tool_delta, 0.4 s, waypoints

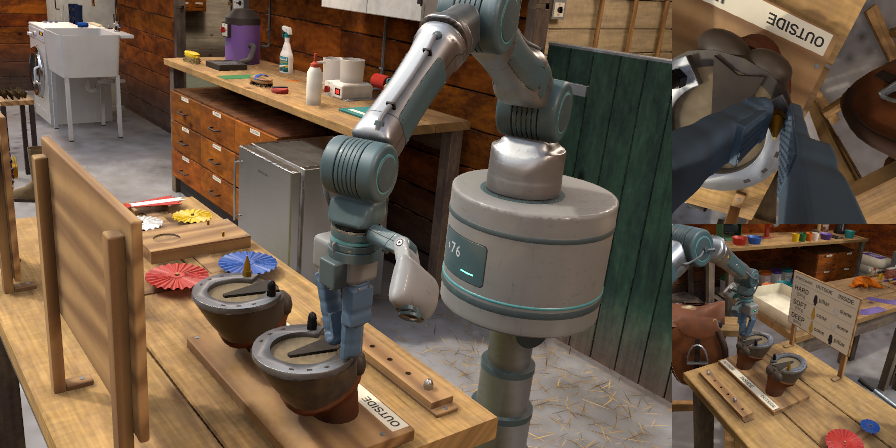R 44 487 880, 1 100 1, 63 0 -77, 11. Base. Camera 622, 2 34 94, 100 -5 0

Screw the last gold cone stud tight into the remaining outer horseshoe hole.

R493497500500499611496 B500500500
